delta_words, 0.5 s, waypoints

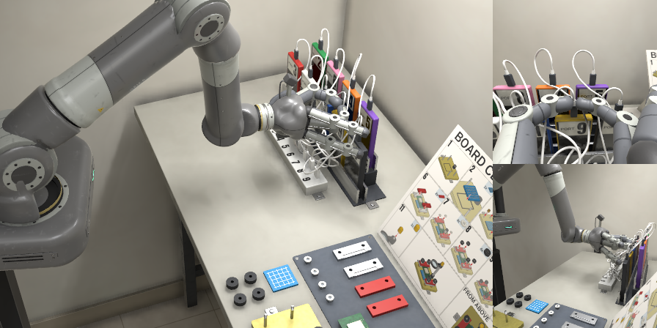R 223 1063 1374, 95 7 30, 30 4 -95, 3, tips 0 -15 158, 30 125 156, 0 11 159, -30 126 156. Base. Camera 1251, 0 67 74, 100 -1 0

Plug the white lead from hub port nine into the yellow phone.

R left 11 up 2 near 4 tipaway 0 open 13t500494500i500500500m500507501r500499501
